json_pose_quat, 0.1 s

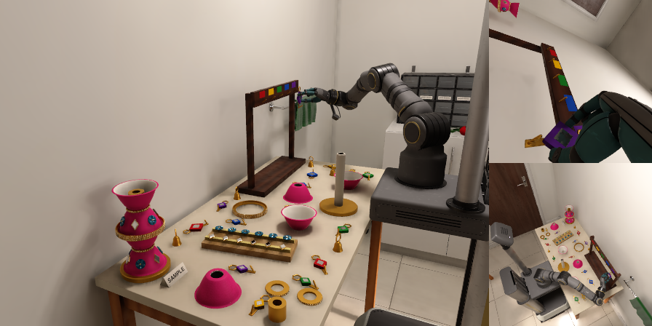R 555 -272 307, 96 19 -18, -2 76 65, 20, tips 13 16 105, 13 60 106, 5 37 56. Base. Camera 18 1214 537, 46 -83 -31, -88 -47 -3
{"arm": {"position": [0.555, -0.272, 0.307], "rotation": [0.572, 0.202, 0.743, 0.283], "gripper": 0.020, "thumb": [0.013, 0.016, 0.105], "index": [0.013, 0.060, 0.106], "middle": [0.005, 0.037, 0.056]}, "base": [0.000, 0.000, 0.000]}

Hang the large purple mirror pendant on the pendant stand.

{"arm": {"position": [0.555, -0.269, 0.309], "rotation": [0.575, 0.202, 0.739, 0.287], "gripper": 0.005, "thumb": [0.013, 0.022, 0.104], "index": [0.014, 0.055, 0.105], "middle": [0.005, 0.037, 0.055]}}
